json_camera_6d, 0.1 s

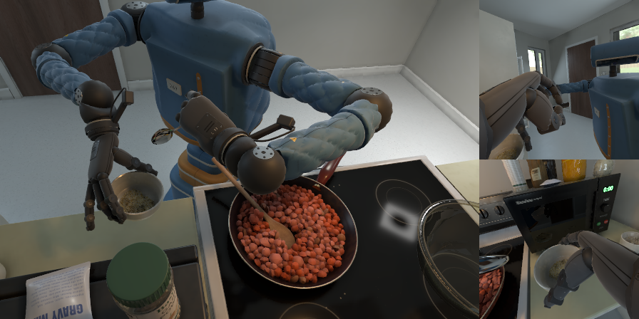R -212 70 606, 61 70 38, -36 67 -66, 96, tips 11 -14 120, 30 111 121, 6 108 127, -22 144 97. L -79 -94 587, -24 -17 96, 73 62 29, 0, tips 17 -35 108, 24 -52 109, 6 -44 69, -13 -41 62. Camera 644, 8 -68 -73
{"right": {"position": [-0.212, 0.070, 0.606], "rotation": [0.712, -0.263, -0.651, -0.355, 0.665, -0.657], "gripper": 0.096, "thumb": [0.011, -0.014, 0.120], "index": [0.030, 0.111, 0.121], "middle": [0.006, 0.108, 0.127], "ring": [-0.022, 0.144, 0.097]}, "left": {"position": [-0.079, -0.094, 0.587], "rotation": [0.641, -0.767, 0.022, 0.730, 0.618, 0.293], "gripper": 0.000, "thumb": [0.017, -0.035, 0.108], "index": [0.024, -0.052, 0.109], "middle": [0.006, -0.044, 0.069], "ring": [-0.013, -0.041, 0.062]}}

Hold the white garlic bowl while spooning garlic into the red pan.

{"right": {"position": [-0.237, 0.029, 0.601], "rotation": [0.777, -0.204, -0.595, -0.323, 0.682, -0.656], "gripper": 0.092, "thumb": [0.012, 0.003, 0.125], "index": [0.028, 0.098, 0.125], "middle": [0.006, 0.094, 0.128], "ring": [-0.022, 0.144, 0.097]}, "left": {"position": [-0.079, -0.103, 0.597], "rotation": [0.638, -0.770, -0.016, 0.724, 0.592, 0.355], "gripper": 0.000, "thumb": [0.018, -0.040, 0.105], "index": [0.024, -0.049, 0.107], "middle": [0.006, -0.044, 0.069], "ring": [-0.013, -0.041, 0.061]}}
